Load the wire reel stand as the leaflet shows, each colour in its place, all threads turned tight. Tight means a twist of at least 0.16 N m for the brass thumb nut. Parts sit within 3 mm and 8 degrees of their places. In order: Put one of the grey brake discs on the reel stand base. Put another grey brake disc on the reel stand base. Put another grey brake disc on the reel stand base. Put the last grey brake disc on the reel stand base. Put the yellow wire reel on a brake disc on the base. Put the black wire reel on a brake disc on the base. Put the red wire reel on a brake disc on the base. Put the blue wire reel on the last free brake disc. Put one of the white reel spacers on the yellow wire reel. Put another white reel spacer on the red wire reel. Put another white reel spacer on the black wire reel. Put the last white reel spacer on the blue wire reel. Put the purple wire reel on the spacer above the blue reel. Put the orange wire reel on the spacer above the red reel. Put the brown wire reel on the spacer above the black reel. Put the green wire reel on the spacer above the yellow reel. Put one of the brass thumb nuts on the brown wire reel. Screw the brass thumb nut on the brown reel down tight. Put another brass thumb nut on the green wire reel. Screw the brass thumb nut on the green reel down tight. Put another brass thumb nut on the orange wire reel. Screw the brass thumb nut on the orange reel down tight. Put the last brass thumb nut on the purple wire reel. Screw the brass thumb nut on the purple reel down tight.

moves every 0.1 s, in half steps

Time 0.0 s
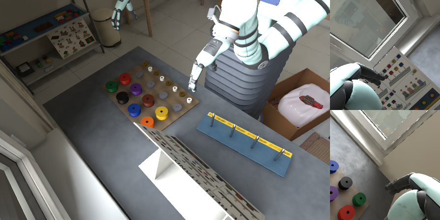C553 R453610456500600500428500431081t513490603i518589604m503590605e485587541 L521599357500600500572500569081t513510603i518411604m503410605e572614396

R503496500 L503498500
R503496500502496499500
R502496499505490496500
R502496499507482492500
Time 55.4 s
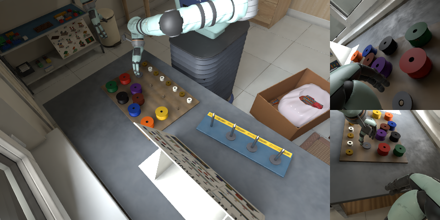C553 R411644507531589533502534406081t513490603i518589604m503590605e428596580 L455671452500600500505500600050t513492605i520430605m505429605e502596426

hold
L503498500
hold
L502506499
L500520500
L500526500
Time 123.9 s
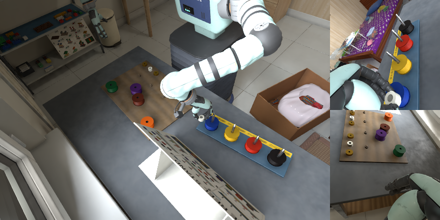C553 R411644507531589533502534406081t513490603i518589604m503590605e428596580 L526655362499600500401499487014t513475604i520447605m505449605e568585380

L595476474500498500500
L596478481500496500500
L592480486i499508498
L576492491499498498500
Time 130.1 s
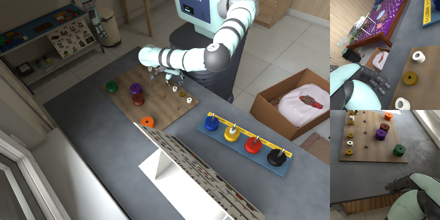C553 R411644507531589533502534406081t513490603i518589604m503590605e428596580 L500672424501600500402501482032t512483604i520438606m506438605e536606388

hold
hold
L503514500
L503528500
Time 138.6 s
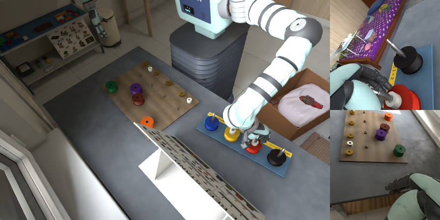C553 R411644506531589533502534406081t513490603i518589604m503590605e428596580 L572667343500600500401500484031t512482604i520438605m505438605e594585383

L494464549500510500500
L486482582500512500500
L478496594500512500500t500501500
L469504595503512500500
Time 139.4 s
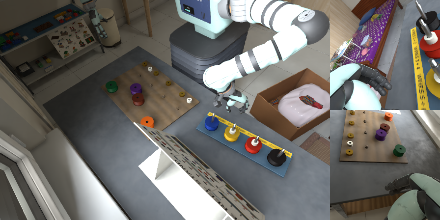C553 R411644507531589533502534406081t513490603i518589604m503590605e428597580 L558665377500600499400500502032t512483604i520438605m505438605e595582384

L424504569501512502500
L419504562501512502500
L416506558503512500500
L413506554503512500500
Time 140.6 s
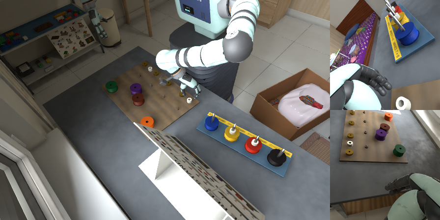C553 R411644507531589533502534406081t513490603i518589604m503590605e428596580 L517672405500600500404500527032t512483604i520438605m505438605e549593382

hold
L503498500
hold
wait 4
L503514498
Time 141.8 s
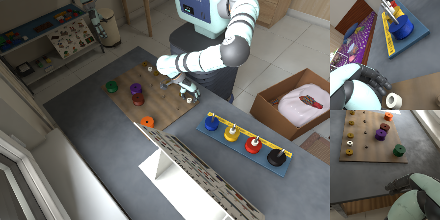C553 R411644507531589533502534406081t513490603i518589604m503590605e428596580 L517678405500600500404500527032t512483604i520438605m505438605e548597383

L503508500
hold
hold
Lt501497500i500503500m500503500
Lt501492500i500509500m500508500
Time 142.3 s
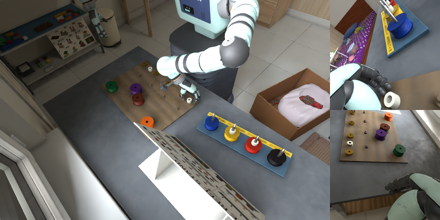C553 R411644507531589533502534406081t513490603i518589604m503590605e428596580 L517679405500600500404500527029t512482604i520440605m505440605e548598383

L503498500t501498500i500501500m500501500
Lt500494499i499503499m500503499
Lt500497500i500504500m500504500
hold
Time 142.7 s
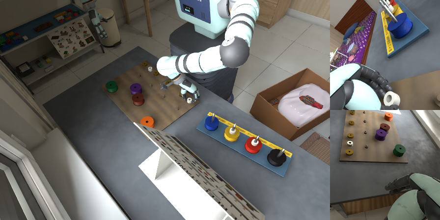C553 R411644507531589533502534406081t513490603i518589604m503590605e428596580 L517679405500600500404500527018t513476604i520445605m505445605e548598383

Lt500497500i500504500m500504500
Lt500501500i500501500m500501500
Lt500495499i499503499m500502499
Lt501490497i499505498m500504498
Lt501487496i499506498m500505498
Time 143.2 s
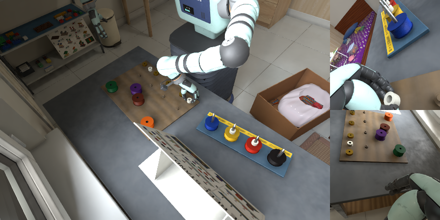C553 R411644507531589533502534406081t513490603i518589604m503590605e428596580 L517679405500600500404500527015t513475604i520447605m505448605e548598383

Li499506498
Li499507498m500505498
hold
hold
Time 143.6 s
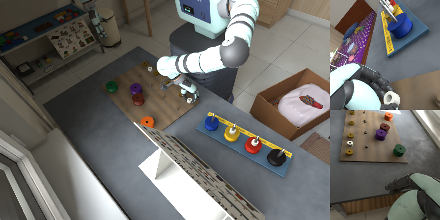C553 R411644507531589533502534406081t513490603i518589604m503590605e428596580 L517679405500600500404500527014t513474604i520447605m506448604e548598383

L510480493498506501500
L522460483498514501500
L547460465500518500500
L570468450502518499500
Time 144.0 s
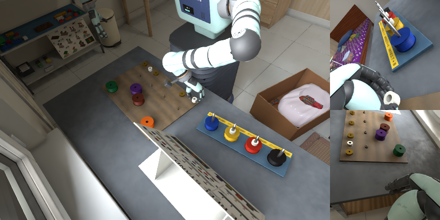C553 R411644507531589533502534406081t513490603i518589604m503590605e428596580 L524672399499600500407499537014t513474604i520447605m506448604e554591381

L583474444500520500500
L584476442500520500500
L585476444499520498500
L587478446499520498500
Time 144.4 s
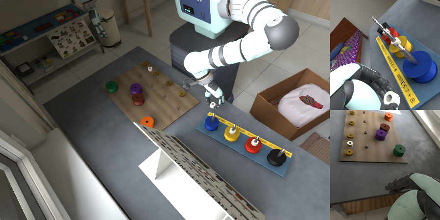C553 R411644507531589533502534406081t513490603i518589604m503590605e428596580 L542667386499600500414499551014t513474604i520447605m506448604e576582380

L585478447499520498500
L587476446499522498500
L584476442499522498500
L583478441499520498500
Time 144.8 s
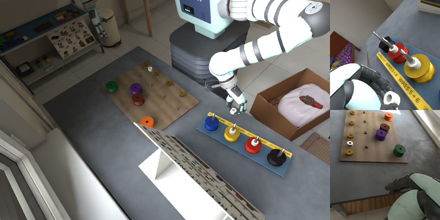C553 R411644507531589533502534406081t513490603i518589604m503590605e428596580 L560663373499600501424499565014t513474604i520447605m506448604e601578387

L581476438499520498500
L577474433497520500500
L572474429497520500500
L568472424499520498500
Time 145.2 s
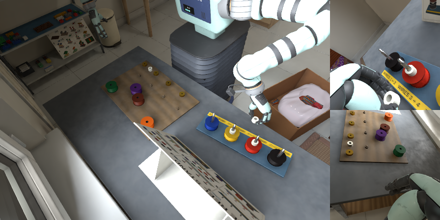C553 R411644507531589533502534406081t513490603i518589604m503590605e428597580 L576658358499600501435499576014t513474604i520447605m506448604e622581400

L562470419497522500500
L554470415497522500500
L547468413497520500500
L540470413497520500500
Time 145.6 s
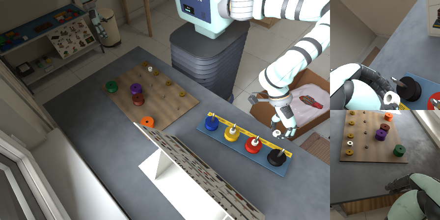C553 R411644507531589533502534406081t513490603i518589604m503590605e428597579 L587652339499600501448499585014t513474604i520447605m506448604e628582406

L529486429497520500500t502489497
L518502447497520500500
L509510468497516500500
L504512489497512500500
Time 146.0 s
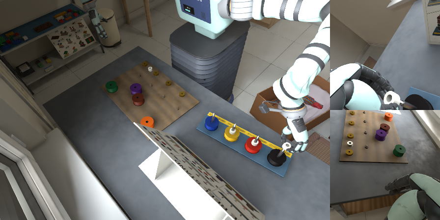C553 R411644506531589533502534406081t513490603i518589604m503590605e428597579 L590653329500600501460499592014t513474604i520447605m506448604e626581404

L502506499
hold
hold
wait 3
L500496503
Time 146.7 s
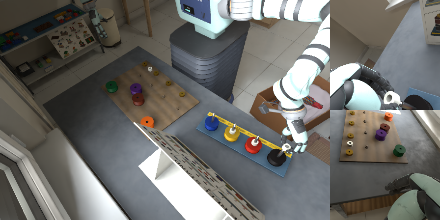C553 R411644507531589533502534406081t513490603i518589604m503590605e428597580 L590654329500600500461500592014t513474604i520447605m506448604e626581404

hold
hold
hold
L501502502
L501506502
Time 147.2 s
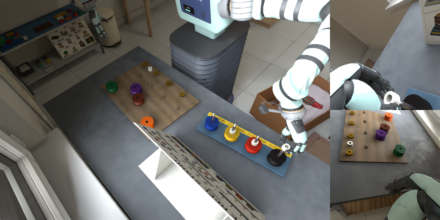C553 R411644507531589533502534406081t513490603i518589604m503590605e428597580 L590655329500600500461500592014t513474604i520447605m506448604e626581404

L501512502
L501516502
L501516502
L501512502
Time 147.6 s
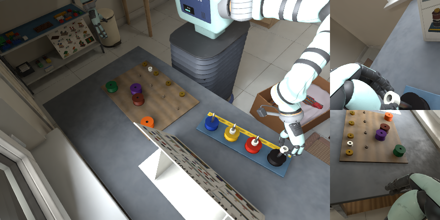C553 R411644507531589533502534406081t513490603i518589604m503590605e428597580 L590658329500600500461500592014t513474604i520447605m506448604e625581403

hold
L501498502
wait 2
L501512502
L501526502
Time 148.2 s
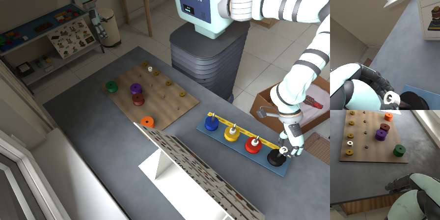C553 R411644507531589533502534406081t513490603i518589604m503590605e428597580 L590660329500600500461500592014t513474604i520447605m506448604e624581402

L501534502
L501538502
L501528502
L501514502t501491498i499505499m499503499
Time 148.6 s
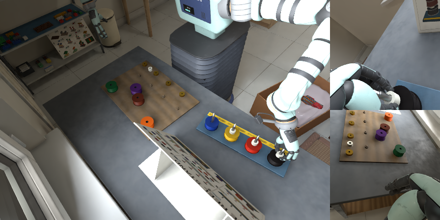C553 R411644507531589533502534406081t513490603i518589604m503590605e428597580 L590668329500600500461500592014t513474604i520447605m506448604e620581398

L501504502t500497500i500502500m500501500
Lt500501500i500499500m500499500
Lt500501500i500499500
Lt500502500i500498500m500498500
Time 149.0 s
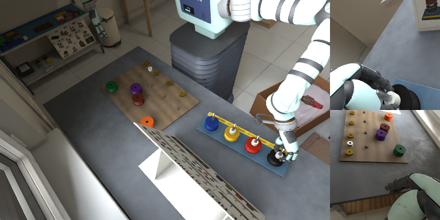C553 R411644507531589533502534406081t513490603i518589604m503590605e428597580 L590669329500600500461500592017t513476604i521446605m505447605e620581398

Lt500502500i500497500m500497500
Lt500506500i500494500m500493500
Li500494500m500493500
hold
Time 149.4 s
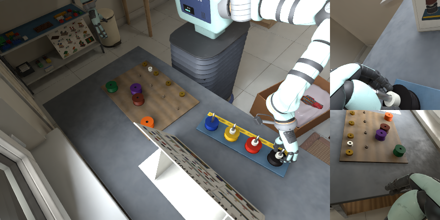C553 R411644507531589533502534406081t513490603i518589604m503590605e428597580 L590669329500600500461500592027t513481604i521440606m505441605e620581398

Lt500502500
Lm500499500
Lt500501500
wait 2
L501474502500496500500
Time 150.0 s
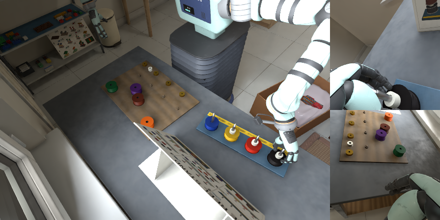C553 R411644507531589533502534406081t513490603i518589604m503590605e428597580 L590669329500600500461500592031t513483604i521438606m505439605e620581398

L500448503500490500500
L496422508500486500500
L488410514500484500500
L459440533500482500500
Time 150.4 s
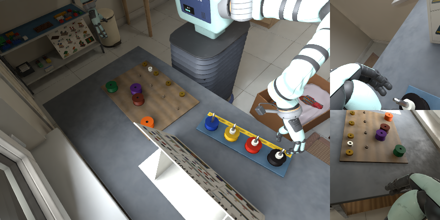C553 R411644507531589533502534406081t513490603i518589604m503590605e428597580 L587653331499600499451500587032t513483604i521438606m505439605e625581403

L426478545502482499500
L407500532502482499500
L398508513500484500500
L394508509500484500500
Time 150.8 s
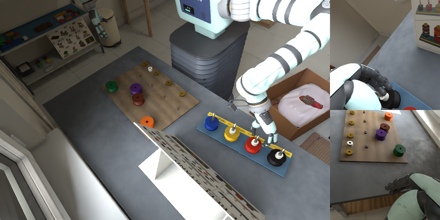C553 R411644507531589533502534406081t513490603i518589604m503590605e428597579 L567653337500600499440500580032t513483604i521438606m505439605e614579394

L395506513501482502500
L397506519501482502500e398496454
L399504522500484500500
L400502527500484500500
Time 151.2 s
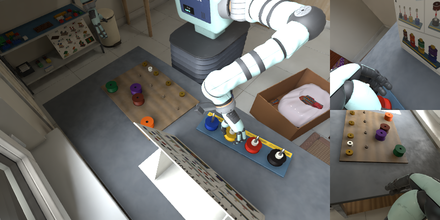C553 R411644507531589533502534406081t513490603i518589604m503590605e428596580 L543655341500600500429500571032t513483604i521438606m505439605e593579384

L402502533500484500500
L403502537500484500500
L405504543501484502500
L409504548501482502500
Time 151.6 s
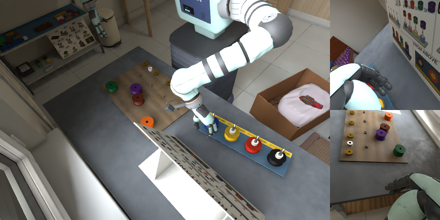C553 R411644507531589533502534406081t513490603i518589604m503590605e428596580 L522656350500600500421500561032t513483604i521438606m505439605e571580381

L412502553498482501500
L416502558498484501500
L420502564500484500500
L424502569501484502500
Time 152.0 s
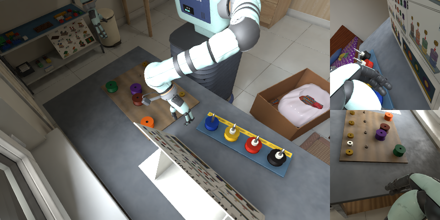C553 R411644507531589533502534406081t513490603i518589604m503590605e428596580 L503657364500600500413500550032t513483604i521438606m505439605e551583383

L428502574501484502500
L433502577500482500500
L434502579500482500500
L439502583501484502500
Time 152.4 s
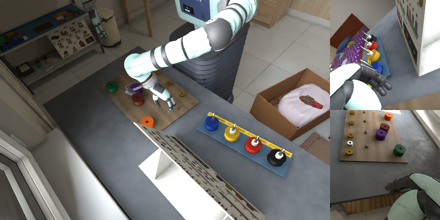C553 R411644507531589533502534406081t513490603i518589604m503590605e428596580 L487658381501600500407501537032t513483604i521438606m505439605e534586390

L444502586501484502500
L448502588501484502500
L454502592501484502500
L460502594501482502500e450530540
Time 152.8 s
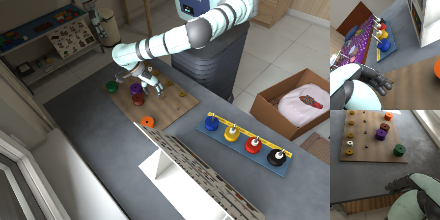C553 R411644507531589533502534406081t513490603i518589604m503590605e428596580 L475659402500600500403500525032t513483604i521438606m505439605e521589399

L464504596500482500500
L469504595500484500500
L474504599501484502500
L481504602501482502500
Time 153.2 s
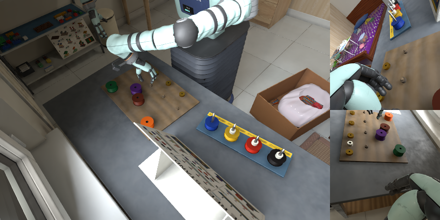C553 R411644507531589533502534406081t513490603i518589604m503590605e428596580 L468661424500600500401500512032t513483604i521438606m505439605e512595409

L486504602501482502500
L492504603501484502500
L499506603501484502500
L506508602501482502500e482544536
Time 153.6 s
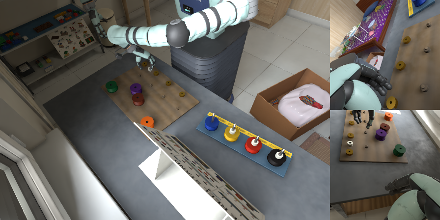C553 R411644507531589533502534406081t513490603i518589604m503590605e428596580 L467663447500600499400500499032t513483604i521438606m505439605e506601418

L511510599501482502500e486548535
L512522576503482500500e490548530
L510534550502484499500e497550522
L506534525500486500500e500540513
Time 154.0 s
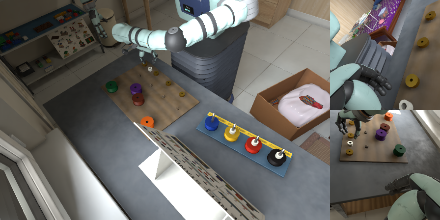C553 R411644507531589533502534406081t513490603i518589604m503590605e428596580 L468669462500600499401500486032t513483604i521438606m505439605e504612424

L504526509501490502500e504526505
L506512501
L504502499
hold
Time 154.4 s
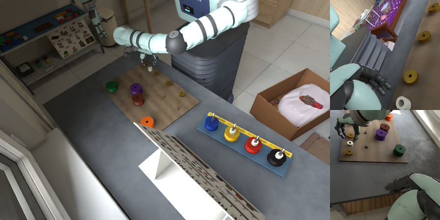C553 R411644507531589533502534406081t513490603i518589604m503590605e428596580 L469672463500600500401500483032t513483604i521438606m505439605e505615424

hold
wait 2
L504496499
L506496498
hold
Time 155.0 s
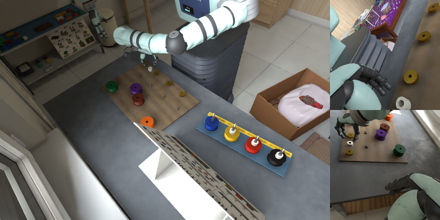C553 R411644507531589533502534406081t513490603i518589604m503590605e428596580 L469672463500600500401500483032t513483604i521438606m505439605e505615424

hold
hold
L500512500
L499528498
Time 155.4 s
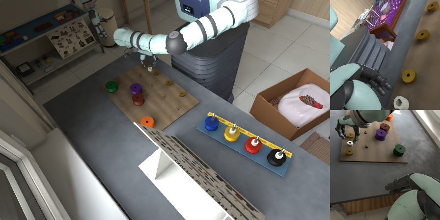C553 R411644507531589533502534406081t513490603i518589604m503590605e428596580 L469674462500600500401500483032t513483604i521438606m505439605e505616424

L502528499
L503520500
L503512500
L502506499
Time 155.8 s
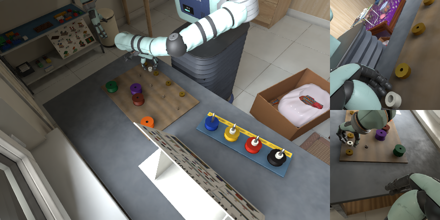C553 R411644507531589533502534406081t513490603i518589604m503590605e428596580 L468679462500600500401500483032t513483604i521438606m505439605e505619426

hold
L503498500
Lt500497500i499504499m500502500
Lt500492500i499506499m500508500
L504498499t500490500i500505500m500510500
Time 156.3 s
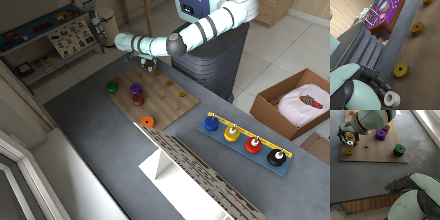C553 R411644507531589533502534406081t513490603i518589604m503590605e428596580 L468679462500600500401500483023t513478604i520443605m506443605e505619426

Lt500496500i500504500m500504500
Lt500497500i500503500m500504500
Lt500502500i500504500m500499500
Lt500497499i500501500m500501500
